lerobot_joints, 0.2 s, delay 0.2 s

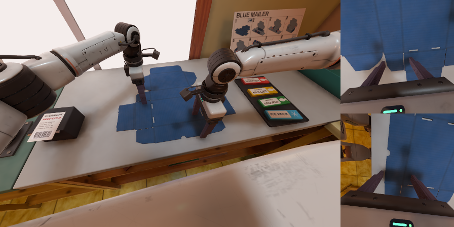R joints 103 52 -107 128 91 -79 -10, 351 -191 22, 2 0 -100, 100 -7 2, 100. L joints 88 1 -88 48 -92 91 -44, 573 17 23, -2 0 -100, -100 1 2, 88. Torso joints 329. Base. Head -14 54. Camera 141 -17 428, 57 -14 -81, -23 -97 0
{"right_j1.pos": 102.8, "right_j2.pos": 51.6, "right_j3.pos": -107.0, "right_j4.pos": 128.5, "right_j5.pos": 91.1, "right_j6.pos": -79.4, "right_j7.pos": -10.5, "right_grip.pos": 78, "left_j1.pos": 87.7, "left_j2.pos": 0.5, "left_j3.pos": -87.7, "left_j4.pos": 47.7, "left_j5.pos": -92.2, "left_j6.pos": 91.0, "left_j7.pos": -43.6, "left_grip.pos": 69, "t1.pos": 329.0, "forward.pos": 0.0, "left.pos": 0.0, "turn_left.pos": 0.0, "pan.pos": -13.6, "tilt.pos": 53.9}

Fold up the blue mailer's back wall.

{"right_j1.pos": 100.6, "right_j2.pos": 51.5, "right_j3.pos": -108.2, "right_j4.pos": 128.1, "right_j5.pos": 88.2, "right_j6.pos": -77.7, "right_j7.pos": -10.4, "right_grip.pos": 78, "left_j1.pos": 86.2, "left_j2.pos": -0.4, "left_j3.pos": -88.6, "left_j4.pos": 46.1, "left_j5.pos": -93.1, "left_j6.pos": 89.4, "left_j7.pos": -44.5, "left_grip.pos": 69, "t1.pos": 328.8, "forward.pos": 0.0, "left.pos": 0.0, "turn_left.pos": 0.0, "pan.pos": -13.7, "tilt.pos": 53.9}
